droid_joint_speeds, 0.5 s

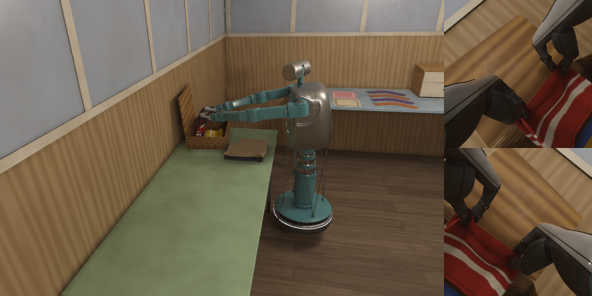R joints 86 2 -84 31 8 -20 75, 827 -69 146, 61 10 -79, 78 13 62, 0, tips 14 35 124, 21 48 125, 9 52 126. L joints 91 5 -100 38 10 -23 89, 817 58 145, 60 -11 -79, -78 15 -61, 0, tips 16 -37 125, 22 -51 126, 4 -51 123. Torso joints 254. Base. Camera 145 2289 1040, 20 -88 -43, -98 -20 -3

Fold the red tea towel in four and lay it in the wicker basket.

[0.05, 0.25, -0.20, 0.54, 0.37, -0.33, -0.07, 1.00, 0.000, 0.000, 0.000, 0.000, 0.000, 0.000, 0.000, 0.000, 0.000, 0.06, 0.17, -0.07, 0.42, 0.38, -0.23, -0.18, 1.00, 0.000, 0.000, 0.000, 0.000, 0.000, 0.000, 0.000, 0.000, 0.000, -0.001, 0.000, 0.000, 0.000]
